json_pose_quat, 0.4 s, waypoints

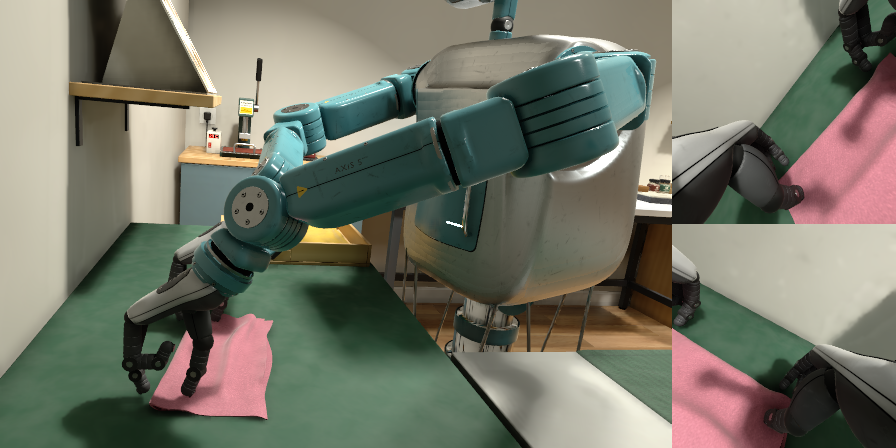R 573 50 822, 4 21 -98, 93 -36 -4, 20, tips 15 23 124, 15 72 125, 6 44 74. L 631 234 821, 0 7 -100, -93 36 2, 20, tips 15 -22 124, 15 -71 125, 6 -44 74. Base. Camera 670 761 1131, -38 -90 -22, -92 37 9
{"right": {"position": [0.573, 0.050, 0.822], "rotation": [0.075, -0.822, -0.560, -0.073], "gripper": 0.020, "thumb": [0.015, 0.023, 0.124], "index": [0.015, 0.072, 0.125], "middle": [0.006, 0.044, 0.074]}, "left": {"position": [0.631, 0.234, 0.821], "rotation": [0.022, -0.563, 0.825, 0.030], "gripper": 0.020, "thumb": [0.015, -0.022, 0.124], "index": [0.015, -0.071, 0.125], "middle": [0.006, -0.044, 0.074]}, "base": [0.000, 0.000, 0.000]}

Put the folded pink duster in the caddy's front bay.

{"right": {"position": [0.573, 0.051, 0.814], "rotation": [0.075, -0.822, -0.560, -0.074], "thumb": [0.015, 0.022, 0.124], "index": [0.014, 0.071, 0.125]}, "left": {"position": [0.630, 0.233, 0.814], "rotation": [0.021, -0.563, 0.825, 0.029], "index": [0.015, -0.072, 0.125]}}
